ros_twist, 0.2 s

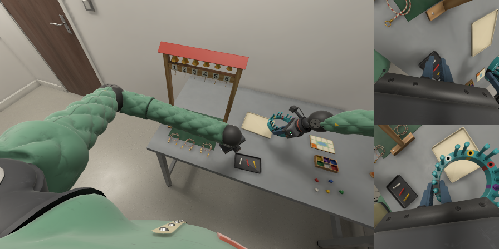R 748 -279 140, 25 46 -85, 87 -48 0, 17. L 606 -78 111, 37 -21 -90, 62 -67 41, 16. Head 17 51. Camera 138 20 825, 59 19 -78, 29 -96 0

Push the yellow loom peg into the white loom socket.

right_twist: {linear: {x: 0.019, y: -0.030, z: 0.018}, angular: {x: 0.00, y: 0.01, z: 0.64}}
right_gripper: {position: 0.000}
left_twist: {linear: {x: -0.032, y: -0.102, z: -0.027}, angular: {x: 0.30, y: 0.20, z: -0.32}}
left_gripper: {position: 0.016}
head: {pan: 0.00, tilt: 0.00}
